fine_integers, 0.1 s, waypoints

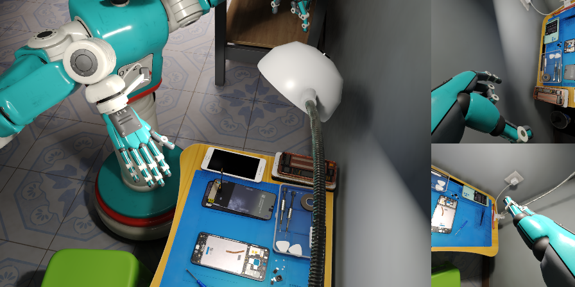R 401 -140 317, 0 0 -100, 100 0 0, 22, tips 45 63 51, 18 93 65, 2 98 71, -11 93 67, -25 79 59. L 356 213 397, 0 0 -100, -100 0 0, 46, tips 10 7 79, 10 -69 80, 4 -29 49, -7 -26 44, -15 -26 40. Camera 756 -271 782, -50 39 -77, 62 79 0
40079,-14050,31697,-22213,-22205,42,2237,4469,6330,5107,1757,9347,6484,245,9768,7097,-1106,9287,6697,-2478,7885,5929,35648,21330,39720,22207,-22194,-16,4648,1007,734,7937,980,-6914,8015,369,-2894,4912,-688,-2613,4409,-1455,-2553,4020

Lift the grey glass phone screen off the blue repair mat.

39928,-14514,31407,-21916,-21530,-286,1942,3677,6822,4999,1780,9420,6389,245,10120,6746,-1155,9576,6391,-2621,8102,5605,36148,19824,37957,22211,-22199,-2,3875,1007,-166,7937,980,-6014,8015,366,-2862,4952,-689,-2618,4400,-1444,-2551,3981
